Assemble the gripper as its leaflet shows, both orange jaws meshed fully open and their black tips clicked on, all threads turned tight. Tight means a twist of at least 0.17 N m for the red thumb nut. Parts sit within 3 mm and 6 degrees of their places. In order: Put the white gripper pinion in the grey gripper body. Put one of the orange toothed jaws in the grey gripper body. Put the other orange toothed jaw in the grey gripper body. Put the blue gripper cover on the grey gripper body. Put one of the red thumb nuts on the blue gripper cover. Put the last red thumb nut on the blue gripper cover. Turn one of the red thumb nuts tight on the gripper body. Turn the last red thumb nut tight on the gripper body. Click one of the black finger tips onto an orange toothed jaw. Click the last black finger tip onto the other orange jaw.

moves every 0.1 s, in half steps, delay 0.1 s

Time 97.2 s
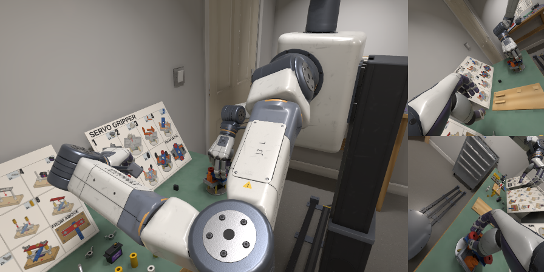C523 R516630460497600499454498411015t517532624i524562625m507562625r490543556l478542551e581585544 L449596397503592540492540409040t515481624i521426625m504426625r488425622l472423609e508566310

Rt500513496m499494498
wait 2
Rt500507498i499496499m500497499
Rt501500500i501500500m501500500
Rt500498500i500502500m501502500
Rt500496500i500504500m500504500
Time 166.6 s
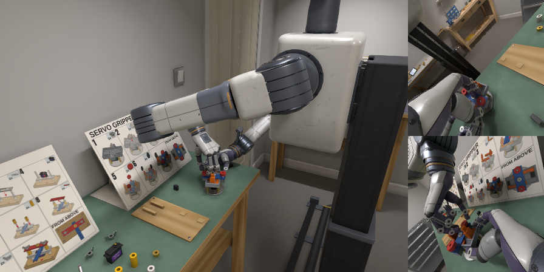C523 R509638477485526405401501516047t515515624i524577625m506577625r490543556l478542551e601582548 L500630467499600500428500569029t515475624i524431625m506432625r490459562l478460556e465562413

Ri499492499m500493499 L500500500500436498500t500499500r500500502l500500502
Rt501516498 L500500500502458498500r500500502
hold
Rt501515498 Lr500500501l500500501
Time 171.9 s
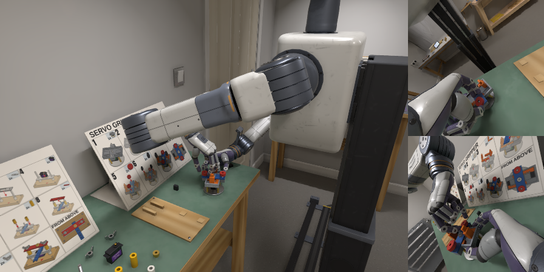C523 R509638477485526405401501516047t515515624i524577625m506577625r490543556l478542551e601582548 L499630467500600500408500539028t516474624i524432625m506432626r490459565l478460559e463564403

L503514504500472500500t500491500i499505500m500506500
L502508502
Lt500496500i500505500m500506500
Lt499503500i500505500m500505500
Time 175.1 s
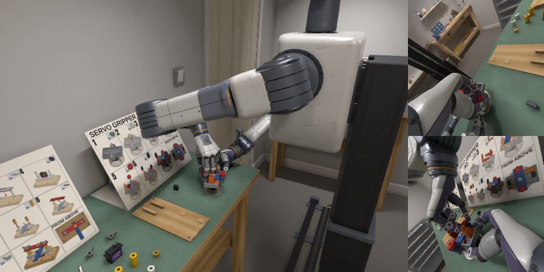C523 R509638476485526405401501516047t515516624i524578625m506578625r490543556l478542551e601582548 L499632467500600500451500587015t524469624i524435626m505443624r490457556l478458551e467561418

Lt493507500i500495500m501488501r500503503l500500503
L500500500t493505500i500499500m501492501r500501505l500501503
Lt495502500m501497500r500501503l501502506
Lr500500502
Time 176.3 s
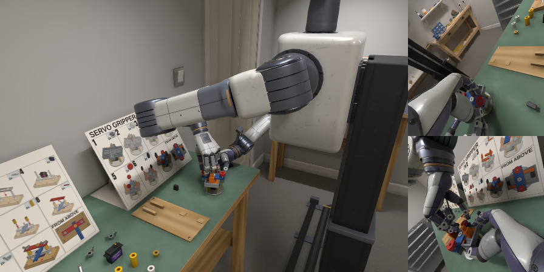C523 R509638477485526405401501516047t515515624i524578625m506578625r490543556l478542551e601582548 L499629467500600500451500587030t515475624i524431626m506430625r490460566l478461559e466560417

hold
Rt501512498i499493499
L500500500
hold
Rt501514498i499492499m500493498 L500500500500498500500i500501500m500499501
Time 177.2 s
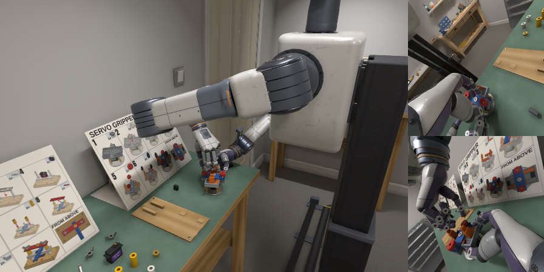C523 R509638477485526405401501516047t515515624i524578625m506577625r490543556l478542551e601582548 L499625467500600500440500580026t515473624i524433625m506431625r490460566l478461559e465560415

L504498499500458500500m501500500
L504496499500458500500
L504496499500460500500m500501500
L506496499500460500500
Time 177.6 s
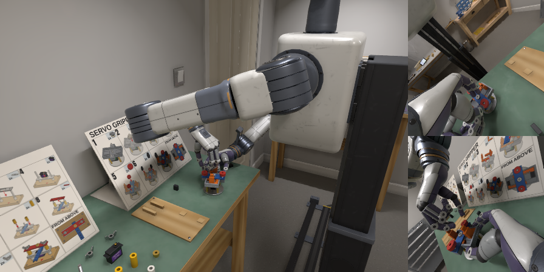C523 R509638477485526405401501516047t515515624i524578625m506577625r490543556l478542551e601582548 L500625467500600500420500560027t515473624i524432625m507432625r490460566l478461559e463560410

L506496499500458500500
L506496499500458500500
L506498499502458500500e491502461
L506498499502458500500
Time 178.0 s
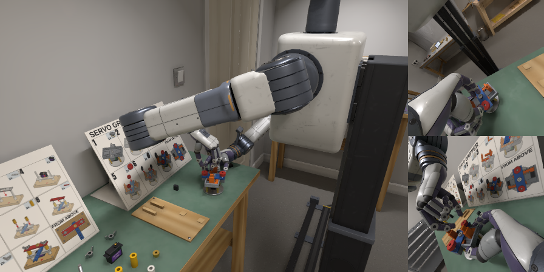C523 R509638477485526405401501516047t515515624i524577625m506577625r490543556l478542551e601582548 L501624467500600499406500535027t515474624i524432625m507432625r490460567l478461559e462562403

L506496497500458500500
L508496499500460500500
L508496499500458500500
L506496499502458500500
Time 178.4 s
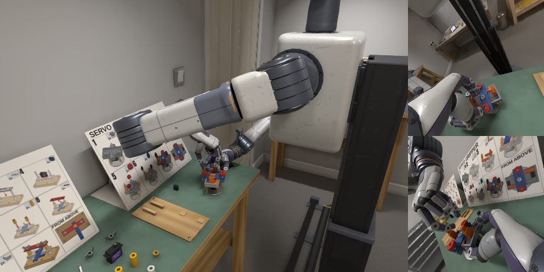C523 R509638477485526405401501516047t515515624i524577625m506577625r490543556l478542551e601582548 L502623466500600500400500507027t515474624i524432625m507432625r490460567l478461559e460562396

L508496497502458500500
L508496497500460500500e494496463
L510496498500460500500e494494464
L508494499500458500500e496494464
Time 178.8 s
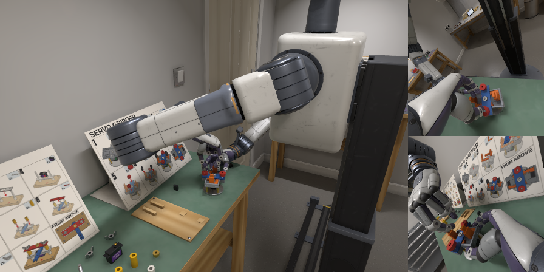C523 R509638477485526405401501516047t515515624i524578625m506577625r490543556l478542551e601582548 L504623466500600500402500479027t515474624i524432625m507432625r490460567l478461559e460563388

L510494498500458500500
L510496498500458500500
L512496498502458500500
L510496498502458500500
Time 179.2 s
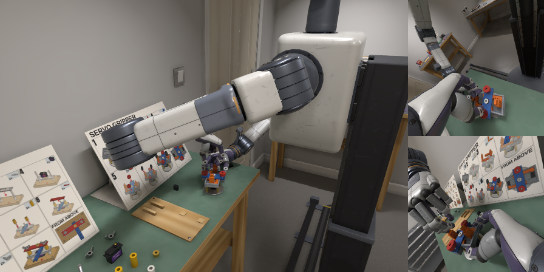C523 R509638477485526405401501516047t515515624i524577625m506577625r490543556l478542551e601582548 L506622466500600499412499452027t515474624i524432625m507432625r490460567l478461559e459562381

Rt502515498 L510496498500458500500
L510496498500462500500
L508496499500476500500
L504498499502490500500
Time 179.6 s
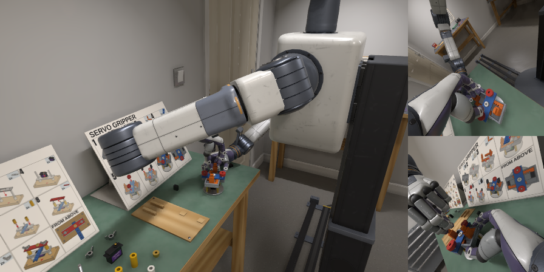C523 R509638477485526405401501516047t515515624i524578625m506577625r490543556l478542551e601582548 L508621466500600500428500430027t515474624i524432625m507432625r490460567l478461559e459563376

hold
hold
hold
L504500499500484500500
L508498499498468500500
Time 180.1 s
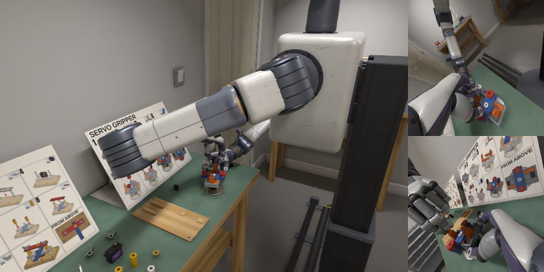C523 R509638477485526405401501516047t516515624i524578625m506577625r490543556l478542551e601582548 L508621466500600500430500429027t515474624i524432625m507432625r490460567l478461559e460563374

L512496496500458500500
L512496496500458500500
L512498498500458500500
L510500498500458500500
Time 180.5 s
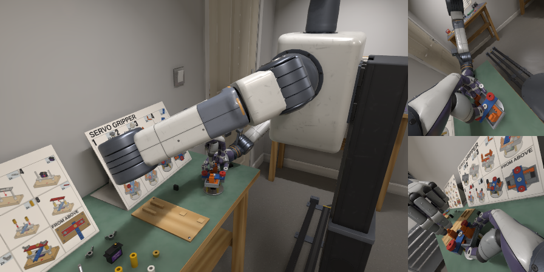C523 R509638477485526405401501516047t516515624i524578625m506577625r490543556l478542551e601582548 L510620465500600500449500414027t515474624i524432625m507432625r490460567l478461559e461565371

L510500498500458500500
L510500498500458500500
L512500498500458500500
L510500498500458502500
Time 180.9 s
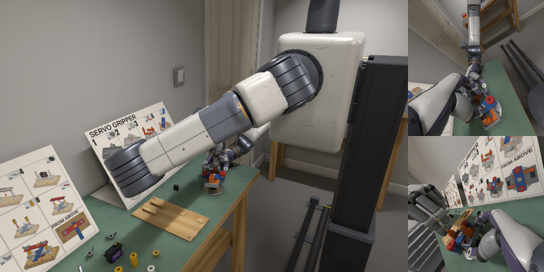C523 R509638477485526405401501516047t516515624i524577625m506577625r490543556l478542551e601582548 L512620465500600500476500403027t515474624i524432625m507432625r490460567l478461559e464572369

L510502498500458502500e519534507
L510504498500460500500e520534511
L508504499500460500500
L508504499500458500500
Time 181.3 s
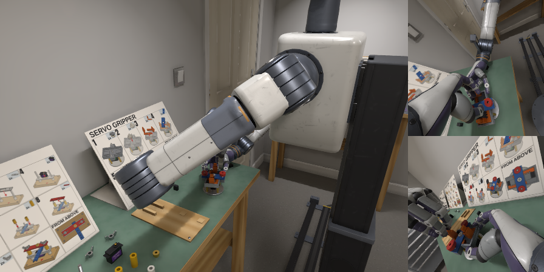C523 R509638477485526405401501516047t516515624i524578625m506577625r490543556l478542551e601582548 L513620464500600500504500400027t515474624i524432625m507432625r490460567l478461559e469579370

L506504499500458502500
L506508499500458500500
L506508499500458500500
L506508499500458500500
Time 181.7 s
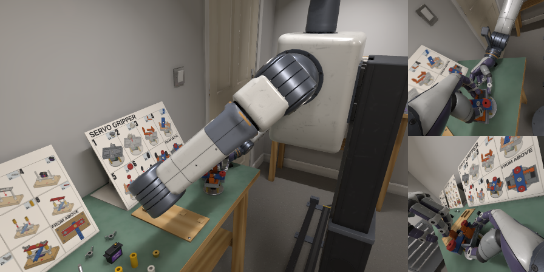C523 R509638477485526405401501516047t516515624i524578625m506577625r490543556l478542551e601582548 L514621464500600500532500405027t515474624i524432625m507432625r490460567l478461559e474587373

L504506499498460502500
L502508500498460502500e529532530
L502508500500458500500e532530531
L502508500500458500500
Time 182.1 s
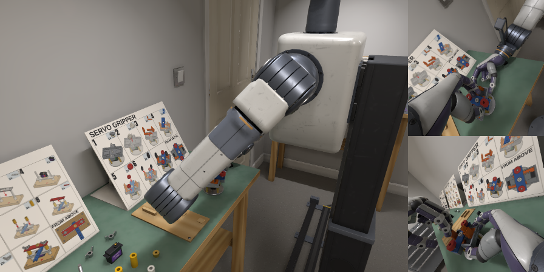C523 R509638477485526405401501516047t516515624i524578625m506577625r490543556l478542551e601582548 L515623464500600500557500418027t515474624i524432625m507432625r490460567l478461559e481595378

L502508500500458500500
L500508500498460502500
L500516500498468502500
L500524500500478500500
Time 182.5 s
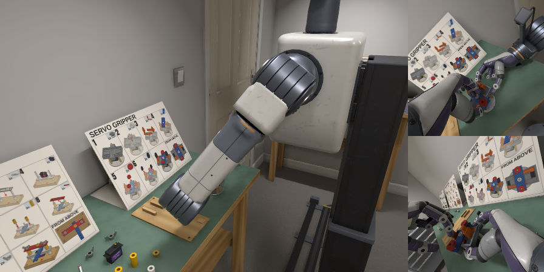C523 R509638477485526405401501516047t516515624i524578625m506577625r490543556l478542551e601582548 L515624464500600500578500438027t515474624i524432625m507432625r490460567l478461559e488601383

L500520500
L500510500500496500500
hold
hold
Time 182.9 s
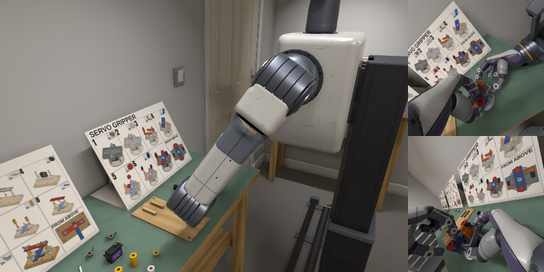C523 R509638477485526405401501516047t516515624i524577625m506577625r490543556l478542551e601582548 L515628464500600500584500446027t515474624i524432625m507432625r490460567l478461559e491603384

hold
L502512500
L502520498t500497500i500504500m500504500
L502518498500504500500
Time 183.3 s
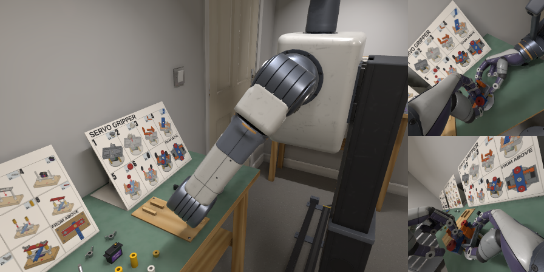C523 R509638477485526405401501516047t516515624i524577625m506577625r490543556l478542551e601582548 L516629464500600500584500446027t515474624i524432625m507433625r490460567l478461559e491603384

L500508500500506500500t500497500m500505500
L500502500500508500500t500497500i500504500e487490496
L500500500500514500500m499500500
L500500500500550500500i500499500m500501500r500500499
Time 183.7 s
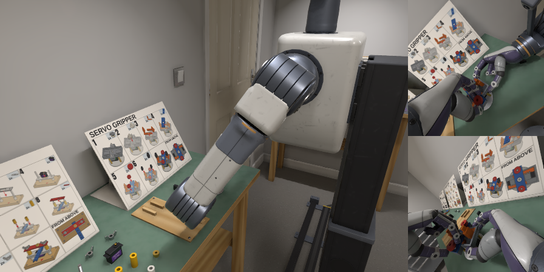C523 R509638477485526405401501516047t515515624i524577625m506577625r490543556l478542551e601582548 L516631464500600500582500442019t515470624i524436625m507437625r490460567l478461559e491603382

L500500500500588500500t500494498i499501499m500503498r500500497l501500499
L500500498500612500500t501491498i499503499m500505498l501500497e409410438
L500500498500618498500t500491497m500506498r500500497
L498498500500618498500t499490497i500504499r500500497l501500497
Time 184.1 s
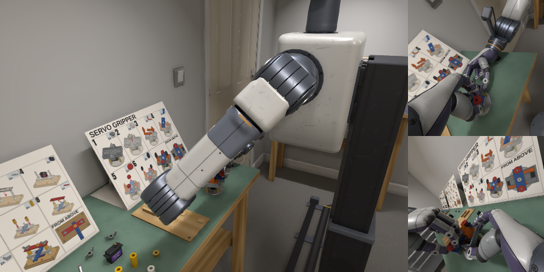C523 R509638477485526405401501516047t516515624i524577625m506577625r490543556l478542551e601582548 L516631464499600499536500407017t516469624i523437625m506437625r490460564l479461557e479592374

L500498500500616498500t499490497m500507498r500500497e422386495
L500498500502608498500t499489497i500505499m499508498r500500497l500500498
L500498500501600496500m499508497r500500497l500500498
L498498502499592496500t499488497l500500498
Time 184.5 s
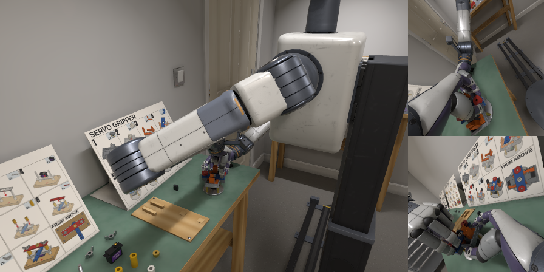C523 R509638477485526405401501516047t516515624i524577625m506577625r490543556l478542551e601582548 L516631464499600499462499407016t516469624i524439625m506438625r490460560l479461554e464571373

L498498502500586498500r500499497l500499498
L498500502500584498500
L498500502500590498500
L500498502500600498500t498488496r500499499l500499499
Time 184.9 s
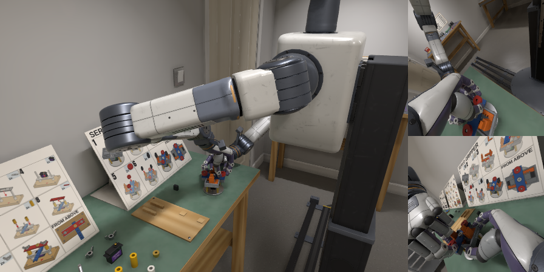C523 R509638477485526405401501516047t516515624i524577625m506577625r490543556l478542551e601582548 L515631464499600500417499444015t516469624i524439625m506438625r490459557l478460552e457555385

L500498502500608498500
L502498502500614498500
L502498502500618498500t497488496r499499499l500499499
L502498502500620500500e530494608
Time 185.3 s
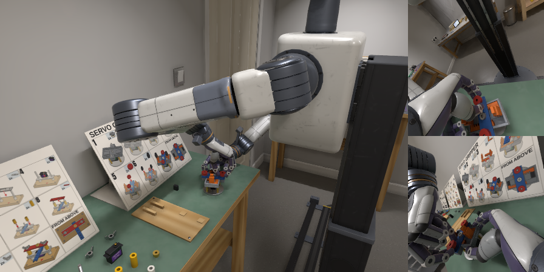C523 R509638477485526405401501516047t516515624i524577625m506577625r490543556l478542551e601582548 L515631464500600500401500513015t516469624i524439625m506438625r490459557l478459551e459556399

L502498502498620500500
L502498502498618500500e539482603
L502498502498598500500t499494498i499502499m500504498
Rt501515498m499494499 L502498502498558502500t501500500i500499500m500501500
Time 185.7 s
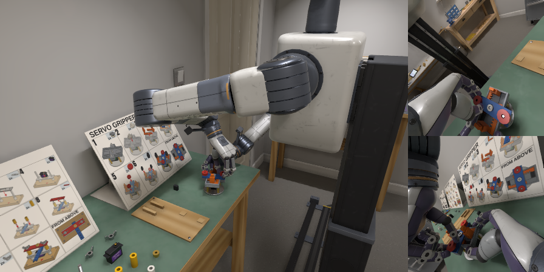C523 R509638477485526404401501516047t516515624i524577625m506577625r490543556l478542551e601582548 L515631464501600500439500580016t516469624i524439625m506438625r490458556l478458551e465555419

L502494500498514502500t500502500i500498500m500498500
L500486498500482500500t499504500i500496500m500496500
L500486498500450500500
L500492498500420500500e469502436
